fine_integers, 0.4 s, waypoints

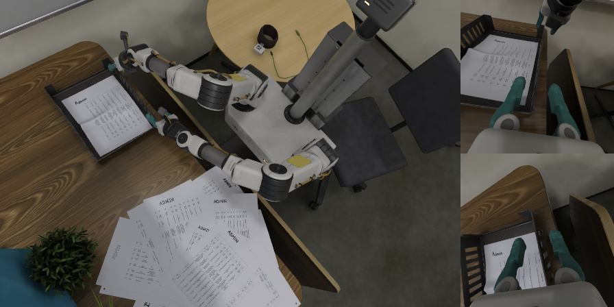R 371 -565 85, 18 -58 -79, -97 3 -24, 39. L 385 -314 93, 2 -91 -42, -99 3 -12, 37. Camera 639 105 1046, -36 -14 -92, -74 65 19
37132,-56459,8526,18373,-20380,8452,3928,38532,-31362,9335,14563,-16272,10635,3724

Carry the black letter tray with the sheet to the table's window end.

37432,-56985,4434,18307,-20527,8415,3928,38513,-31859,6355,14556,-16281,10623,3724
